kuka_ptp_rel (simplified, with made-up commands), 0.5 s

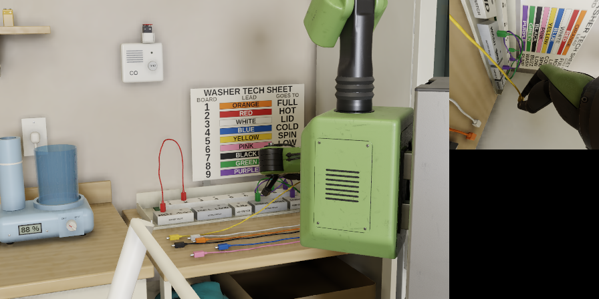R joints -9 74 113 -113 35, 326 -615 128, -57 -67 -48, 69 -70 18, 3, tips 14 32 125, 16 55 126, 7 44 66, -10 42 58. Torso joints 638. Base. Camera -189 1037 542, 42 -89 -19, -91 -42 -1

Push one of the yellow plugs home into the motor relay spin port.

PTP_REL {A1 7.26, A2 0.60, A3 -3.30, A4 -0.18, A5 13.24}
GRIP(0.0)
SET_thumb({thumb_x -0.9, thumb_y 0.6, thumb_z 0.1})
SET_middle({middle_x 0.0, middle_y -0.5, middle_z 1.2})
SET_ring({ring_x 0.0, ring_y -0.3, ring_z 1.2})
